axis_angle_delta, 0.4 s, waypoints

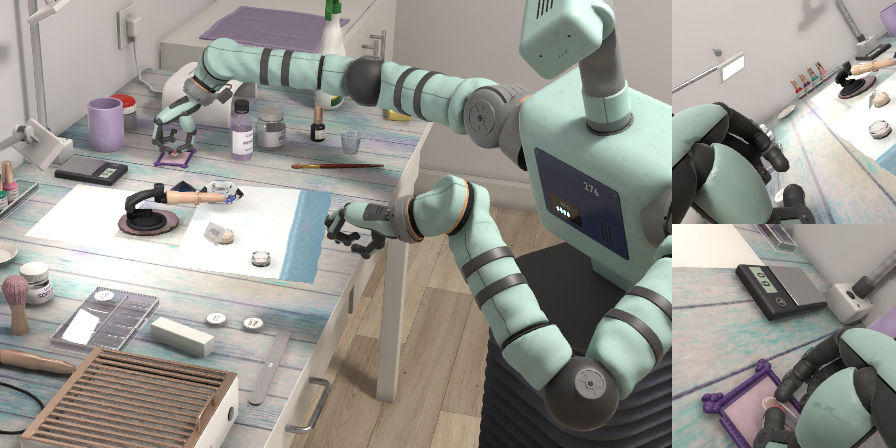R 525 -725 13, 7 16 -98, 94 -34 1, 2, tips 15 26 91, 16 46 92, 5 37 57. L 521 -96 116, 14 -44 -88, -67 61 -42, 6, tips 15 -26 91, 15 -53 92, 6 -36 62. Camera 1250 1061 855, -47 -76 -46, -86 51 4

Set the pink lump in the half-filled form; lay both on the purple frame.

right position: -0.1 0.2 -0.9; gripper: 0.0; thumb: -0.1 0.3 -0.1; index: 0.0 -0.3 -0.1; middle: 0.0 0.0 0.0
left position: 0.0 0.0 0.0; thumb: 0.0 0.0 0.0; index: 0.0 0.0 0.0; middle: 0.0 0.0 0.0
